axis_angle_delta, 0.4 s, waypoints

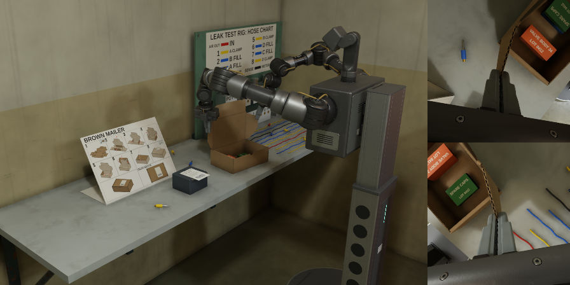R 602 -165 1003, 23 28 -93, 80 -60 1, 2. L 659 171 1004, 9 -24 -97, -95 -31 -1, 2. Base. Camera -714 1821 1721, 59 -73 -34, -77 -63 1

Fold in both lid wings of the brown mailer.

right position: -2.0 2.6 0.0; rotation: 0.02 -0.03 -1.00 28.3; gripper: 0.0
left position: -2.8 -1.7 -0.1; rotation: -0.04 -0.01 1.00 28.1; gripper: 0.0
base: 0.0 0.0 0.0
